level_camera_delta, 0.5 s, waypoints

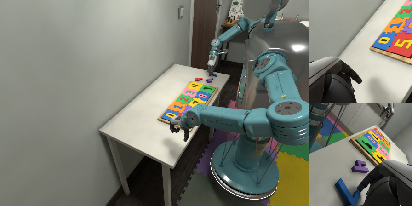R 392 748 1323, -1 100 -2, -52 -3 -86, 20, tips 15 22 124, 15 70 125, 6 44 74. L 68 660 613, -1 100 0, 68 0 -73, 42, tips 15 -8 124, 15 -86 126, 6 -44 74. Base. Camera 766, -4 61 79, 100 7 0

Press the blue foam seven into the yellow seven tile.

R500484500500500500497t500502500i500498500m500500498 L500500500500500500499t500499500i500499500m500500500 B500500500
